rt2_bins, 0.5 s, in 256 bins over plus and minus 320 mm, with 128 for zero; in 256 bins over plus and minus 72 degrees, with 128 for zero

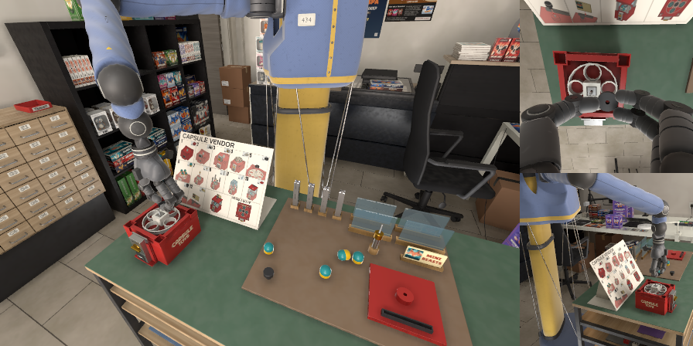R 689 -536 174, 0 2 -100, 47 88 1, 21, tips 0 -22 158, 15 22 159, -15 22 159. Base. Camera 1244 -209 650, -84 -4 -55, -3 100 -2

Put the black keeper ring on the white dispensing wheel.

0 124 118 118 128 128 130 244 128 128 128 128 128 128 128 128 128 128 128 128
